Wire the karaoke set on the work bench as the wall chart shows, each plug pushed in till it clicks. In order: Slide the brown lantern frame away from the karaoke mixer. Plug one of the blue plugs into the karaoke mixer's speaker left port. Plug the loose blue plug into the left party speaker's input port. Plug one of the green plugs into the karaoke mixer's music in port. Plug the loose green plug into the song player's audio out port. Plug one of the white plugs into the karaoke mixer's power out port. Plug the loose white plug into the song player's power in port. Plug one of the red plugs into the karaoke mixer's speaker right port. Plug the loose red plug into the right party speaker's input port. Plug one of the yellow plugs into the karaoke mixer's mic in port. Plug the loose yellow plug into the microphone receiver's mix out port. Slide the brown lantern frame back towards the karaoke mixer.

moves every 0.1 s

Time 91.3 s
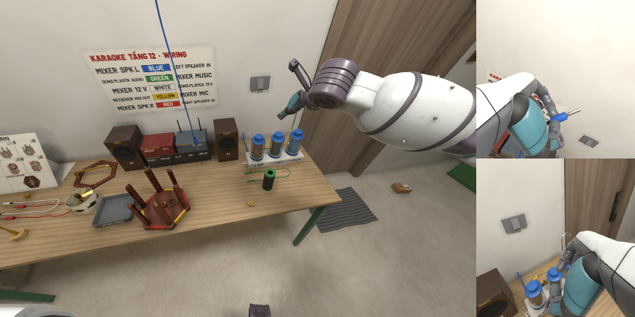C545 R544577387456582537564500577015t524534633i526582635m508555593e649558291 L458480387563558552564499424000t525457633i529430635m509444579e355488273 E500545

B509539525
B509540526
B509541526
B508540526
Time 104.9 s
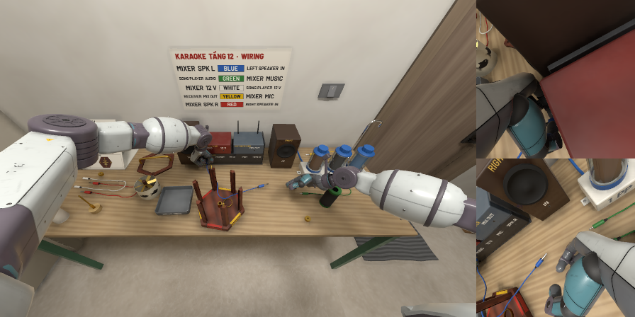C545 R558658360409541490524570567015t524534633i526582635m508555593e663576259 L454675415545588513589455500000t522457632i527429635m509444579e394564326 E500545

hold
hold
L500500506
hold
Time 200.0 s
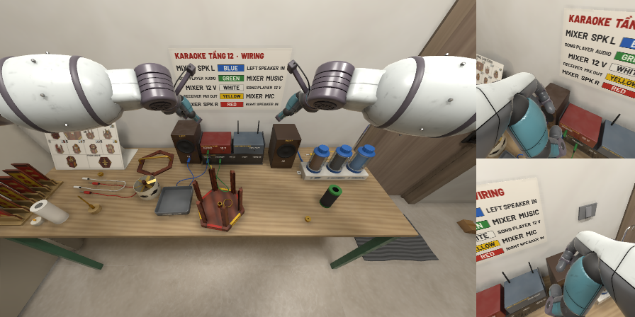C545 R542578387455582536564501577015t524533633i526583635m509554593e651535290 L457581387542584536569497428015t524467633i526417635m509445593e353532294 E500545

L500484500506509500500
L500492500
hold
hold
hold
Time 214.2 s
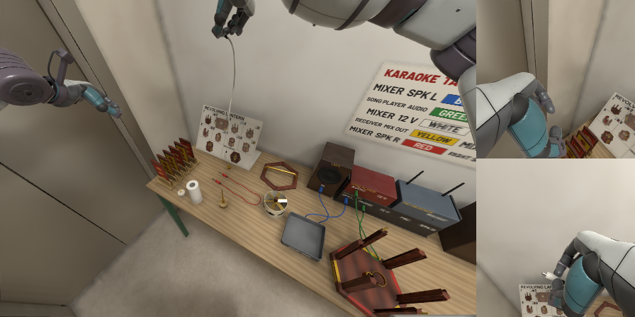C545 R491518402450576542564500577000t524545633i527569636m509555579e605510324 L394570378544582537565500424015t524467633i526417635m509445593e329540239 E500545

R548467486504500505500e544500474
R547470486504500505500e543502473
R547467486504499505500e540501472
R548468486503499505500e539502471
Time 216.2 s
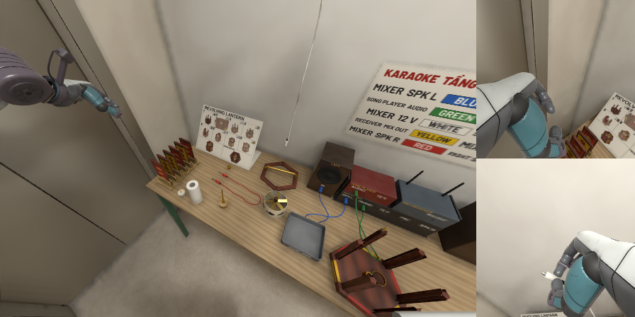C545 R542482387437557552564500577000t525544633i527569636m509555579e645514292 L394570378544582537565500424015t524467633i526417635m509445593e329540239 E500545

R500500500
hold
hold
hold
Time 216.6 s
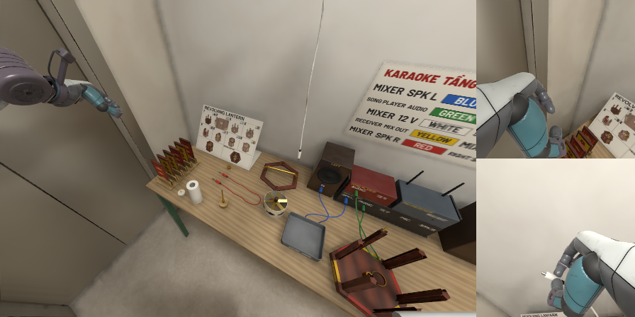C545 R542482387437558552564500577000t525544633i527569636m509555579e645514292 L394570378544582537565500424015t524467633i526417635m509445593e329540239 E500545

hold
hold
hold
hold
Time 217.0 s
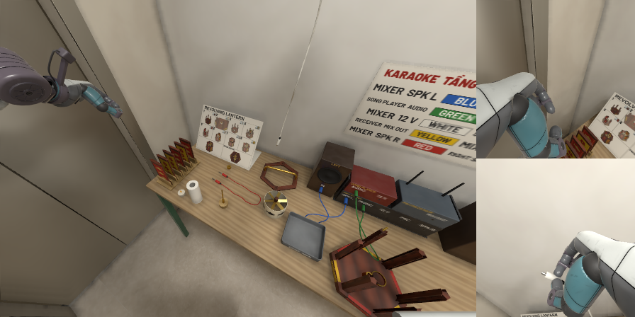C545 R543482387437558552564500577000t525544633i527569635m509555579e646514292 L394570378544582537565500424015t524467633i526417635m509445593e329540239 E500545

hold
hold
hold
L510501501
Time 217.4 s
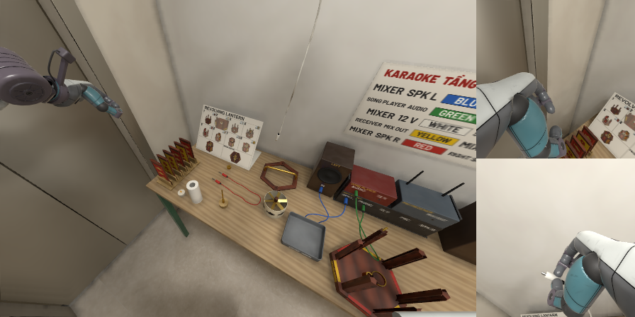C545 R543482387437558552564500577000t525545633i527569635m509555579e645514292 L394570378544582537565500424015t524467633i526417635m509445593e329540239 E500545

L523503503
L537505505
L546506506
L552506507e510491538
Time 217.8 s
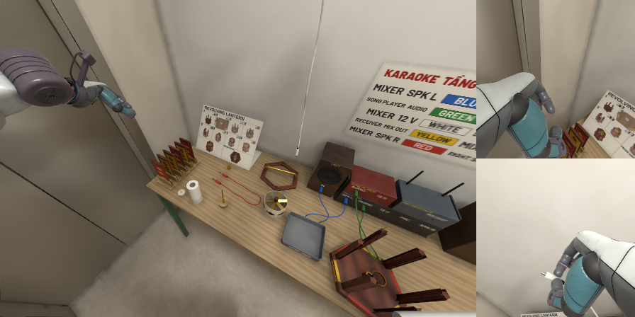C545 R542482387437558552564500577000t525545633i527569635m509555579e646514292 L407571380544582537565500424015t524467633i526417635m509445593e331538248 E500545

L554506507e512490541
L553506507e515490543
L553508506e517493545
L554506506e520493546
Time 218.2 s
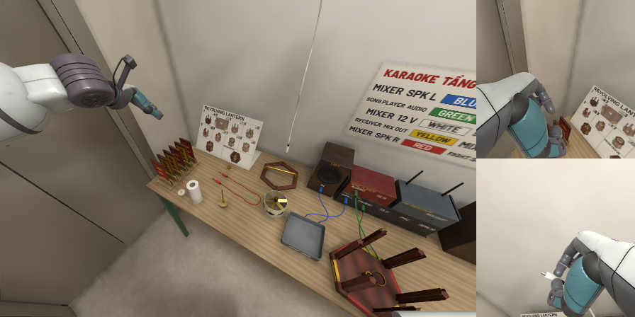C545 R542482387437558552564500577000t525544633i527569635m509555579e645514292 L428574383544582537565500424015t524467633i526417635m509445593e337535265 E500545

L554507506e521495546
L552506507e524494545
L548506506e525495542
L539504505e520496533
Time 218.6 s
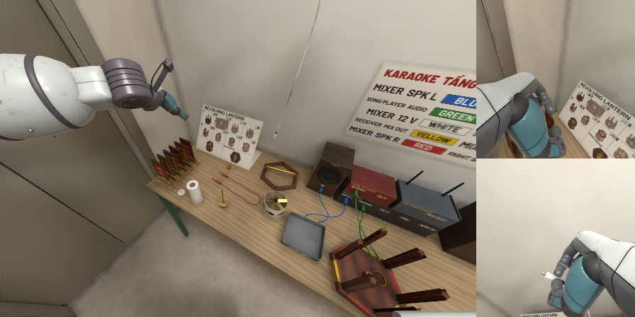C545 R542482387437558552564500577000t525544633i527569636m509555579e645514292 L449577385544582537565500424015t524467633i526417635m509445593e346533283 E500545

L527503503e516498524
L513502501
hold
hold
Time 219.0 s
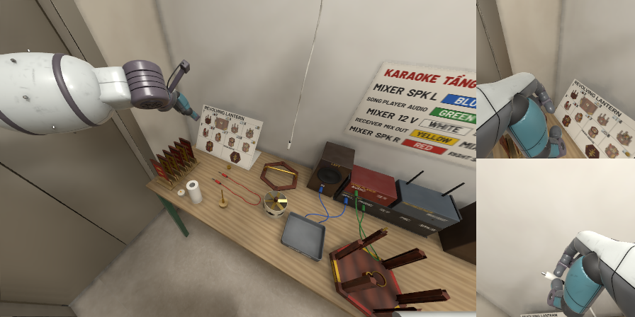C545 R542482387437557552564500577000t525544633i527569636m509555579e645514291 L456577386544582537565500424015t524467633i526417635m509445593e350532289 E500545

L500500500
hold
hold
Rt503513494i503485490 L500500500 B499498499
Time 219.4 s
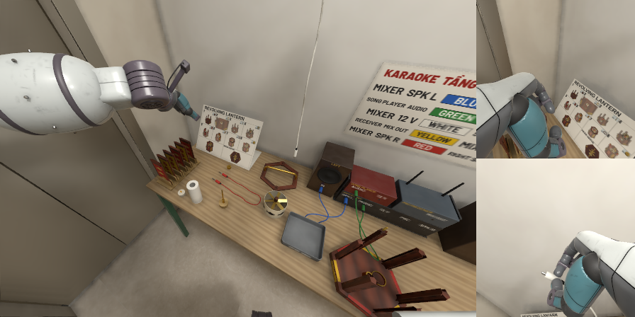C545 R542482387437558552564500577000t525544633i527569636m509555579e645514292 L457577386544582537565500424015t524467633i526417635m509445593e350532289 E500545

B498495496
B496492493
B494488490
B491484487
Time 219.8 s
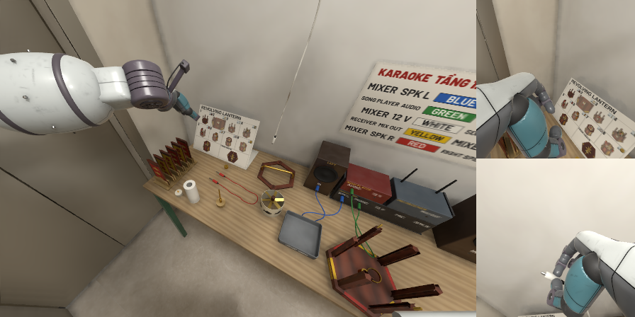C545 R542482387437558552564500577000t525544633i529568635m509555579e646514291 L457577386544582537565499424015t524467633i526417635m509445593e351532289 E500545

B489480483
B488477480
B487474477
B485471475
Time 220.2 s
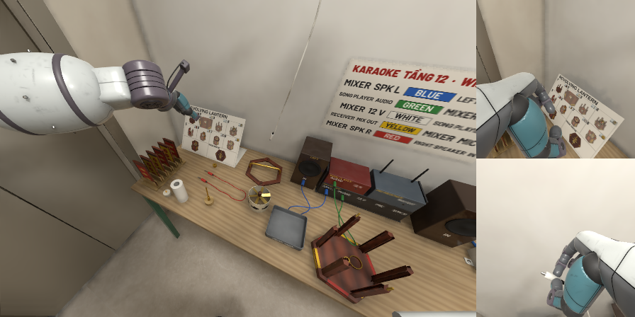C545 R543482387437558552564500577000t525544633i529568635m509555579e646514292 L456577386544582537565500424015t524467633i526417635m509445593e350532289 E500545

B483468473
B481466471
B480464469
B479463468
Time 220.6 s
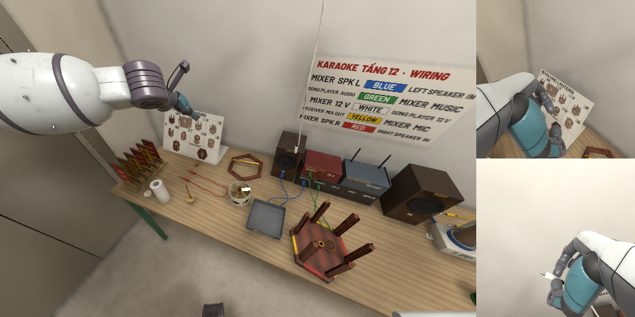C545 R542482387437558552564500577000t525544633i529568635m509555579e646514291 L456577386544582537565500424015t524467633i526417635m509445593e350532289 E500545

B479461467
B478460466
B478459464
B478459464
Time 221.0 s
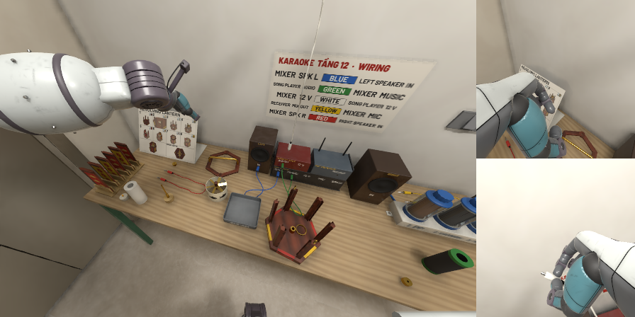C545 R542482387437558552564500577000t525544633i529568635m509555579e646514291 L456578386544582537565500424015t524467633i526417635m509445593e350532289 E500545

B478459464
B478459465
B478459466
B479461467
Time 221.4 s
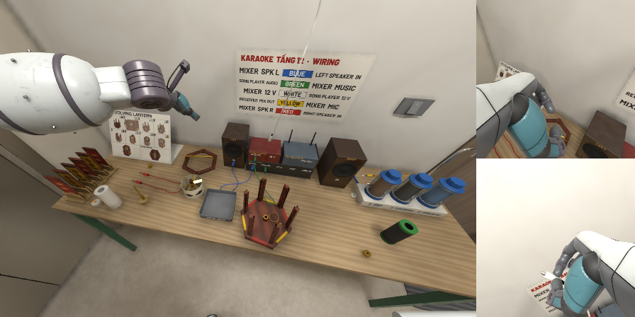C545 R543482387437557552564500577000t525544633i529568635m509555579e645514292 L456577386544582537565500424015t524467633i526417635m509445593e350532289 E500545

B479462468
B480464469
B482466471
B484469473
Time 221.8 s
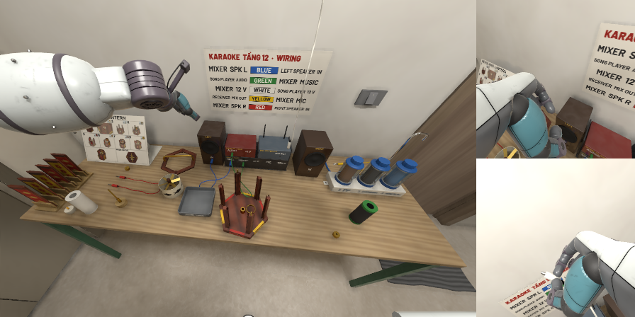C545 R543482387437557552564500577000t525544633i529568635m509555579e645514292 L456577386544582537565500424015t524467633i526417635m509445593e350532289 E500545

B485472475
B486475478
B488478481
B490481484
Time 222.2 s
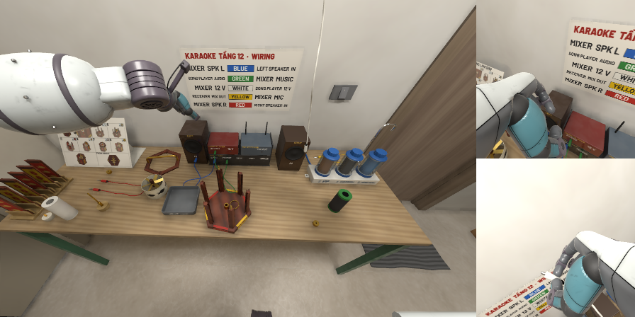C545 R543482387437557552564500577000t525544633i529568635m509555579e645514292 L456577386544582537565500424015t524467633i526417635m509445593e350532289 E500545

B492484487
B494488490
B496492493
hold
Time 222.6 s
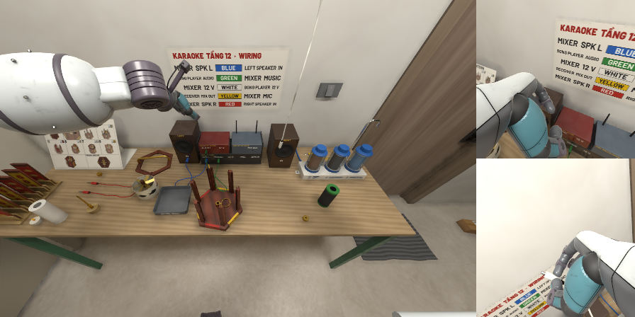C545 R543482387437557552564500577000t525544633i529568635m509555579e645514292 L456577386543582537565500424015t524467633i526417635m509445593e350532290 E500545

hold
hold
hold
hold
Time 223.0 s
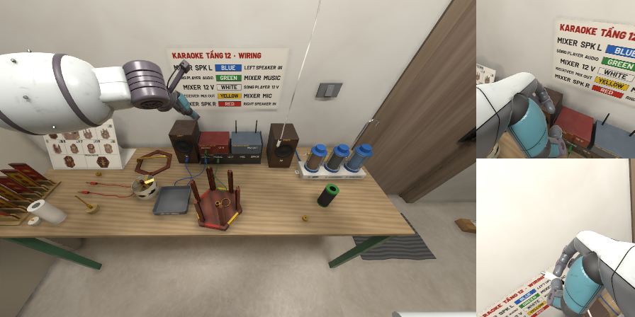C545 R542482387437558552564500577000t526544633i529568635m509555579e646514292 L457577386544582537565500424015t524467633i526417635m509445593e351532289 E500545

hold
hold
hold
hold
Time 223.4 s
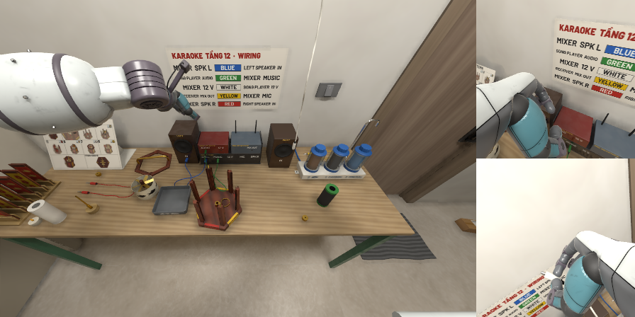C545 R543482387437557552564500577000t526544633i529568635m509555579e645514292 L456577386544582537565500424015t524467633i526417635m509445593e350532289 E500545

hold
hold
hold
hold
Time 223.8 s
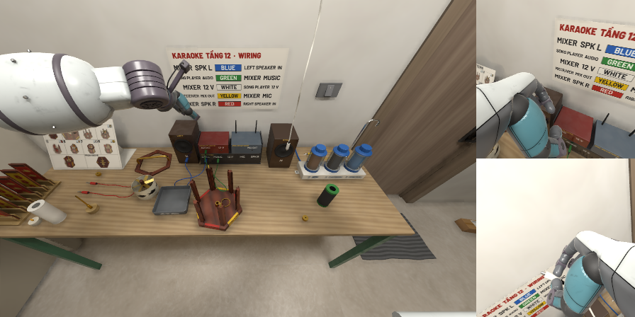C545 R542482387437558552564500577000t526544633i529568635m509555579e646514292 L456577386544582537565500424015t524467633i526417635m509445593e350532289 E500545

hold
hold
hold
hold
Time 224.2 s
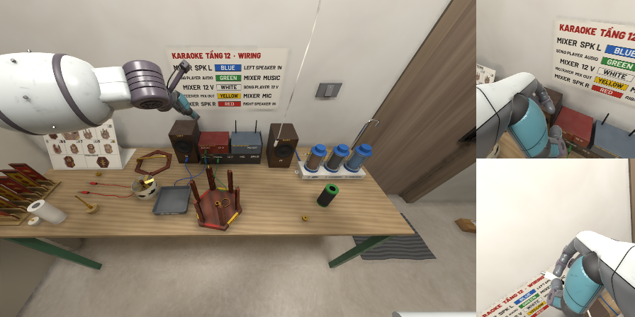C545 R542482387437558552564500577000t526544633i529568635m509555579e646514292 L456577386544582537565500424015t524467633i526417635m509445593e350532289 E500545

hold
hold
hold
hold
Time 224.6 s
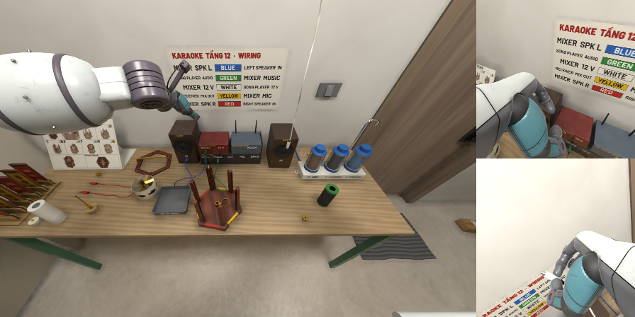C545 R543482387437558552564500577000t526544633i529568635m509555579e645514292 L456577386544582537565500424015t524467633i526417635m509445593e350532289 E500545

hold
hold
hold
hold
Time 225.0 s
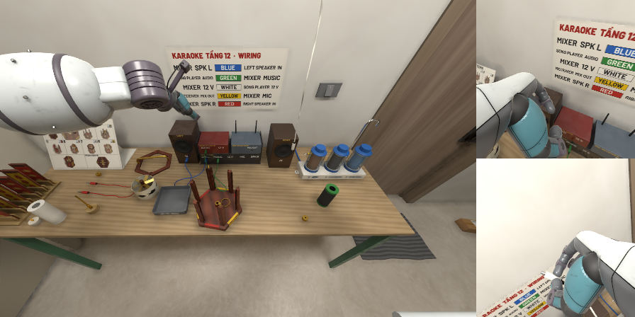C545 R542482387437558552564500577000t526544633i529568635m509555579e646514292 L456577386544582537565500424015t524467633i526417635m509445593e350532289 E500545

hold
hold
hold
hold
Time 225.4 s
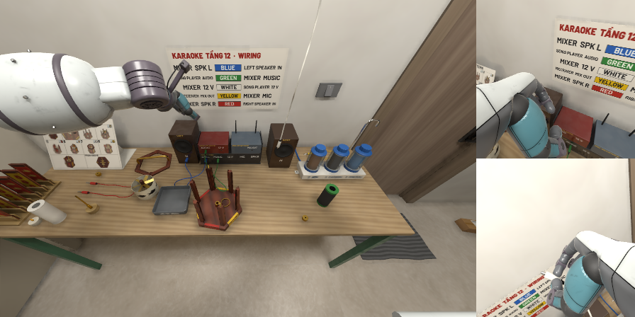C545 R543482387437558552564500577000t526544633i529568635m509555579e646514292 L456577386544582537565500424015t524467633i526417635m509445593e350532289 E500545

hold
hold
hold
hold
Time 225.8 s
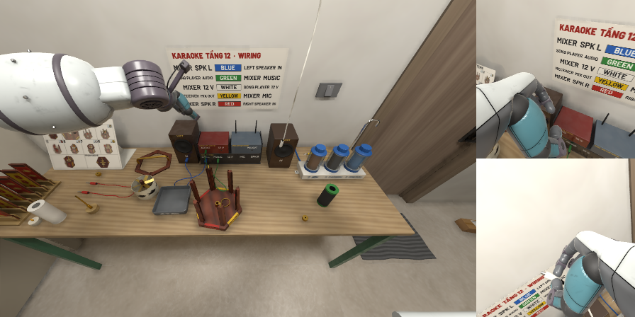C545 R543482387437558552564500577000t526544633i529568635m509555579e646514292 L456577386544582537565500424015t524467633i526417635m509445593e350532289 E500545

hold
hold
hold
hold
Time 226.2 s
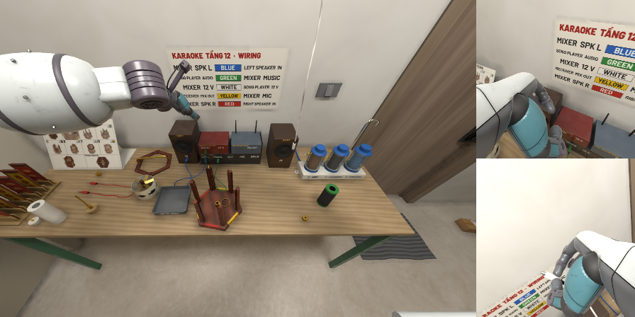C545 R543482387437558552564500577000t526544633i529568635m509555579e646514292 L456577386544582537565500424015t524467633i526417635m509445593e350532289 E500545

hold
hold
hold
hold
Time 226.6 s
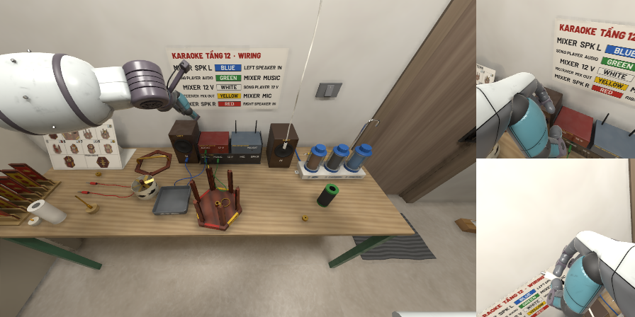C545 R542482387437558552564500577000t526544633i529568635m509555579e646514292 L456577386544582537565500424015t524467633i526417635m509445593e350532289 E500545

hold
hold
hold
hold
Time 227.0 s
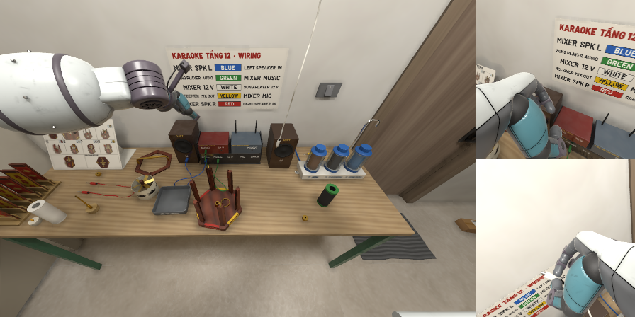C545 R542482387437558552564500577000t526544633i529568635m509555579e646514292 L456577386544582537565500424015t524467633i526417635m509445593e350532289 E500545

hold
hold
hold
hold
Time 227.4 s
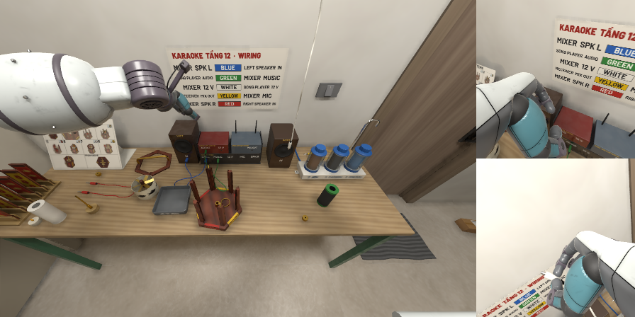C545 R542482387437558552564500577000t526544633i529568635m509555579e646514292 L456577386544582537565500424015t524467633i526417635m509445593e350532289 E500545

hold
hold
hold
hold
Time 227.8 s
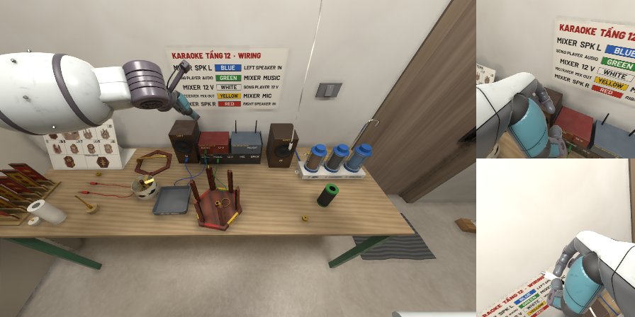C545 R543482387437558552564500577000t526544633i529568635m509555579e646514292 L456577386544582537565500424015t524467633i526417635m509445593e350532289 E500545

hold
hold
hold
hold
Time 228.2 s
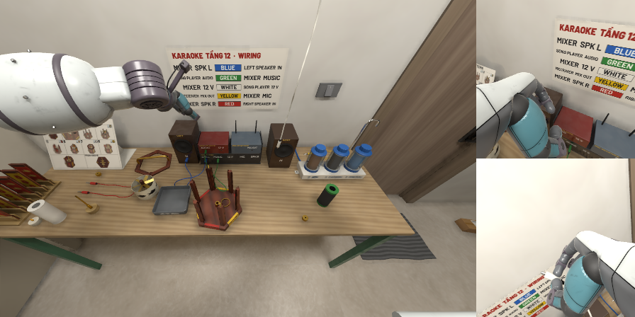C545 R543482387437558552564500577000t526544633i529568635m509555579e646514292 L456577386544582537565500424015t524467633i526417635m509445593e350532289 E500545

hold
hold
hold
hold
